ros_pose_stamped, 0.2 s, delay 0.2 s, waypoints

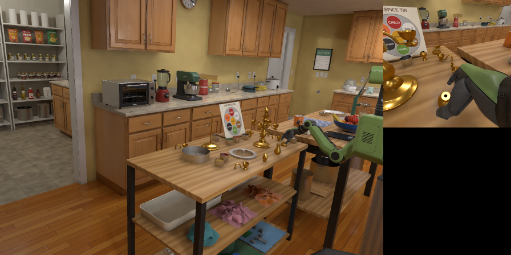R 681 -41 39, 22 51 -84, 92 -40 -1, 44, tips 15 6 124, 15 87 125, 6 44 74, -10 40 66. Base. Camera -690 1569 640, 83 -49 -26, -49 -87 5
pose: {position: {x: 0.6808, y: -0.0412, z: 0.0393}, orientation: {x: -0.802, y: -0.524, z: -0.238, w: 0.159}}
gripper: {position: 0.0444}
thumb: {thumb_x: 0.0151, thumb_y: 0.0059, thumb_z: 0.1244}
index: {index_x: 0.0146, index_y: 0.0870, index_z: 0.1249}
middle: {middle_x: 0.0062, middle_y: 0.0435, middle_z: 0.0745}
ring: {ring_x: -0.0101, ring_y: 0.0401, ring_z: 0.0659}
base: {forward: 0.0000, left: 0.0000, turn_left: 0.000}

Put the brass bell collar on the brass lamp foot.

pose: {position: {x: 0.6813, y: -0.0423, z: 0.0322}, orientation: {x: -0.803, y: -0.523, z: -0.239, w: 0.158}}
gripper: {position: 0.0427}
thumb: {thumb_x: 0.0150, thumb_y: 0.0079, thumb_z: 0.1244}
index: {index_x: 0.0146, index_y: 0.0841, index_z: 0.1249}
middle: {middle_x: 0.0062, middle_y: 0.0435, middle_z: 0.0739}
ring: {ring_x: -0.0101, ring_y: 0.0401, ring_z: 0.0660}
